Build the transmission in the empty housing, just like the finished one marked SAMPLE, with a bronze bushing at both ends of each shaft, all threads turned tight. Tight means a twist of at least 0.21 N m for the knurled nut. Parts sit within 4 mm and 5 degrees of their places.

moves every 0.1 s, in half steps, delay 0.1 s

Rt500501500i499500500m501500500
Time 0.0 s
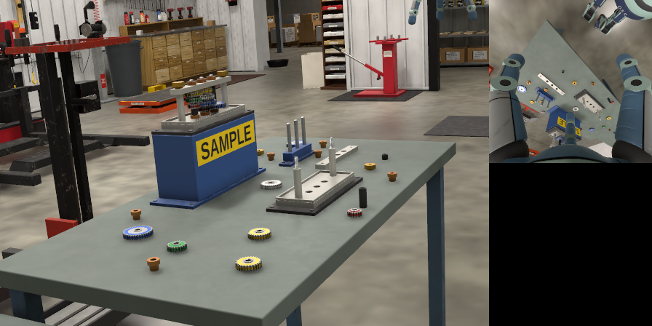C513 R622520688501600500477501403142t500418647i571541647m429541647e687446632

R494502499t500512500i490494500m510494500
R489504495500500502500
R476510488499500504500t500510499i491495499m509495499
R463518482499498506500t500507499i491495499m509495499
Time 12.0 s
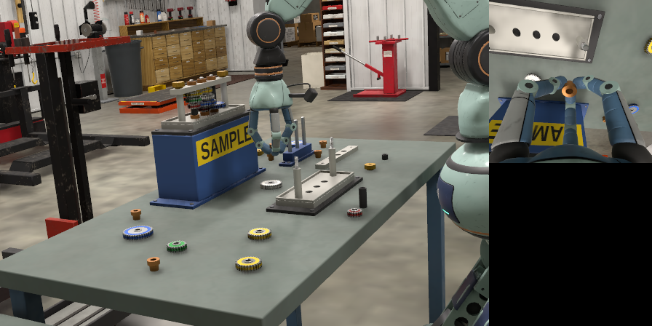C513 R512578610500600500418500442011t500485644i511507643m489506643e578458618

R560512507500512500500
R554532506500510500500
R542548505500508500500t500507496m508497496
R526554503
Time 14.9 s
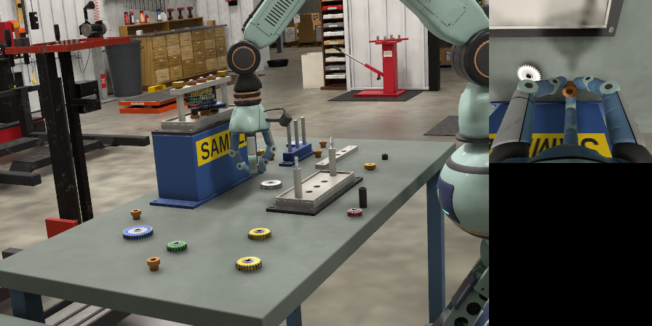C513 R495594622501600500413501450011t500485644i510507643m489507643e558473622

R480518507
R491514502
R498516501499502504500
R500518500
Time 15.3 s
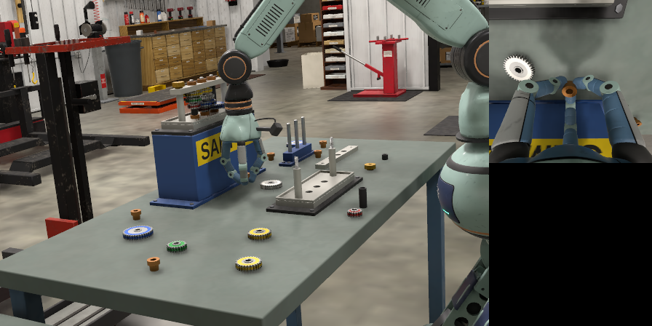C513 R492598624500600500413500451011t500485644i510507643m489507643e555476622

R500520500499500504500
R500522500
R500522500500500502500
R500520500500500502500
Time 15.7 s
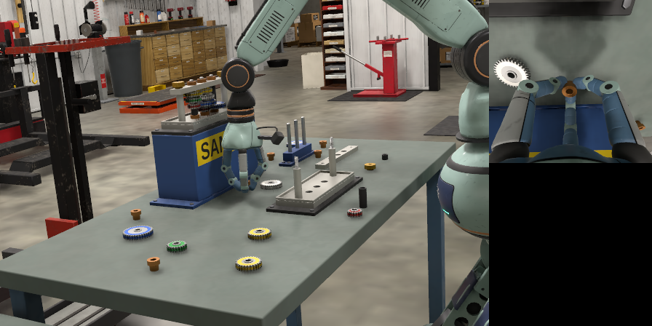C513 R492602623498600499413498451011t500485644i510507643m489507643e554478623

R500516500
hold
Rm509496495
hold
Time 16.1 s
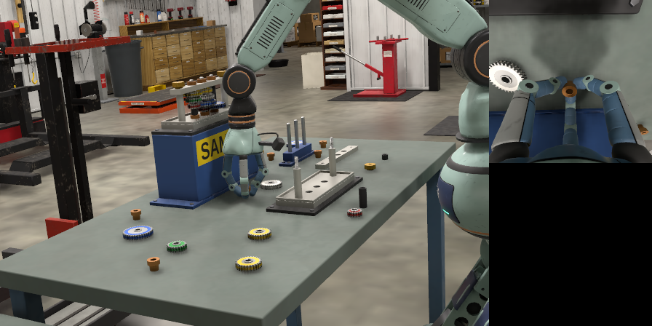C513 R492604623497600499413497451011t500485644i510507643m489507643e553479623

hold
R500502500
R500504500
hold
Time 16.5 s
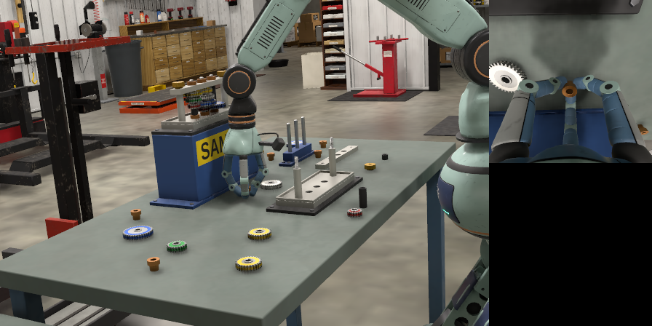C513 R492605623497600499413497451011t500485644i511507643m489507643e553479623

hold
hold
R500502500
R500504500
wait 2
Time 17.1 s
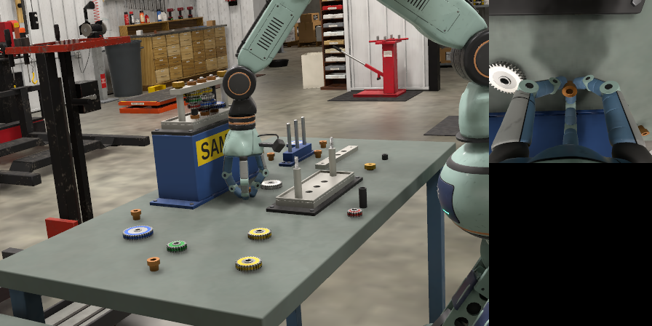C513 R492605623497600499413497451011t500485644i511507643m489507643e553479623

Rt500503499i496497498m505498498
Rt500499500i499500500m501500500
Rt500498500i502501500m498501500
Rt500498500
hold
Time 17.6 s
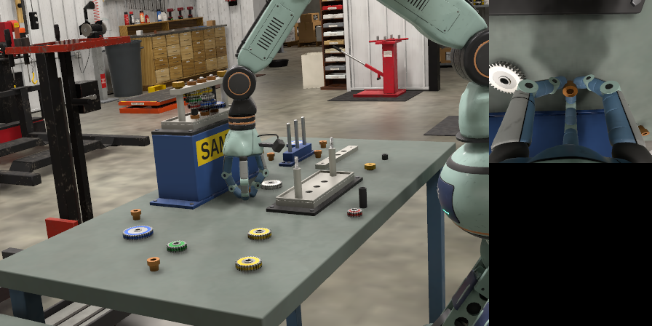C513 R492605623497600499413497451014t500484644i512508644m488508644e553479623

hold
Rt500498501
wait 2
Rt500490502i506503501m494503501
Rt500487503i508504502m492504502
